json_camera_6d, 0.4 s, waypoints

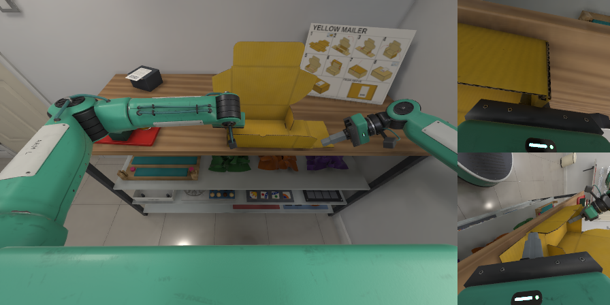R 349 -37 594, -79 36 50, -61 -49 -62, 0. L 0 -105 667, 1 7 100, -100 -2 1, 9. Base. Head 0 52. Camera 1355, 0 -61 -79
{"right": {"position": [0.349, -0.037, 0.594], "rotation": [-0.024, 0.791, -0.612, -0.613, -0.495, -0.616], "gripper": 0.000}, "left": {"position": [0.000, -0.105, 0.667], "rotation": [-0.021, 0.998, -0.067, -1.000, -0.020, 0.013], "gripper": 0.009}, "base": [0.000, 0.000, 0.000], "head": [-0.006, 0.908]}

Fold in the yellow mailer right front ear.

{"right": {"position": [0.319, -0.041, 0.600], "rotation": [-0.016, 0.790, -0.613, -0.612, -0.492, -0.619], "gripper": 0.000}, "left": {"position": [0.000, -0.104, 0.669], "rotation": [-0.022, 0.998, -0.053, -1.000, -0.021, 0.011], "gripper": 0.000}, "base": [0.000, 0.000, 0.001], "head": [-0.007, 0.907]}
